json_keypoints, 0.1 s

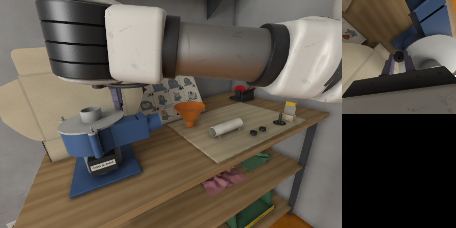R 763 255 204, -1 0 -100, -91 41 1, 25. Base. Camera 186 326 362, 84 -40 -36, -46 -88 -9
{"arm": {"points": [764.1, 254.5, 324.4, 783.9, 245.3, 204.3, 743.0, 263.9, 204.5]}, "base": [0.0, 0.0, 0.000]}

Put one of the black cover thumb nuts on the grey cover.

{"arm": {"points": [765.4, 256.6, 323.5, 772.2, 249.5, 203.4, 757.7, 263.4, 203.5]}, "base": [-0.1, -0.1, 0.000]}
